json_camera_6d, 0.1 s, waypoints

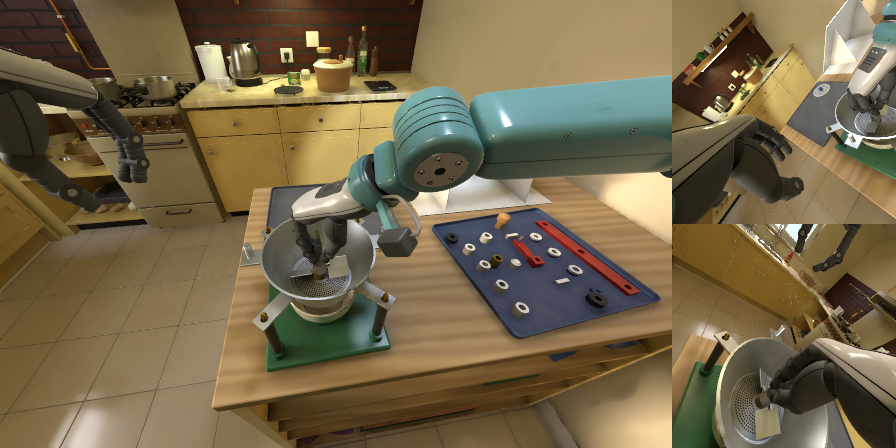R -25 45 363, -5 73 68, -91 -32 28, 1, tips 15 38 124, 24 52 125, 6 57 125. L -235 -42 247, 1 74 68, -17 67 -73, 35, tips 15 -22 124, 24 -72 125, 6 -72 125. Base. Camera 1299, 0 -74 -67
{"right": {"position": [-0.025, 0.045, 0.363], "rotation": [-0.422, 0.602, -0.678, -0.905, -0.324, 0.276], "gripper": 0.001, "thumb": [0.015, 0.038, 0.124], "index": [0.024, 0.052, 0.125], "middle": [0.006, 0.057, 0.125]}, "left": {"position": [-0.235, -0.042, 0.247], "rotation": [0.986, 0.109, -0.128, -0.168, 0.667, -0.726], "gripper": 0.035, "thumb": [0.015, -0.022, 0.124], "index": [0.024, -0.072, 0.125], "middle": [0.006, -0.072, 0.125]}, "base": [0.000, 0.000, 0.000]}

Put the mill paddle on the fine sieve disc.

{"right": {"position": [-0.025, 0.046, 0.364], "rotation": [-0.423, 0.601, -0.678, -0.905, -0.324, 0.277], "gripper": 0.017, "thumb": [0.015, 0.031, 0.124], "index": [0.024, 0.062, 0.125], "middle": [0.006, 0.064, 0.125]}, "left": {"position": [-0.235, -0.042, 0.247], "rotation": [0.986, 0.105, -0.132, -0.168, 0.663, -0.729], "gripper": 0.035, "thumb": [0.015, -0.022, 0.124], "index": [0.024, -0.072, 0.125], "middle": [0.006, -0.073, 0.125]}, "base": [0.000, 0.000, 0.000]}
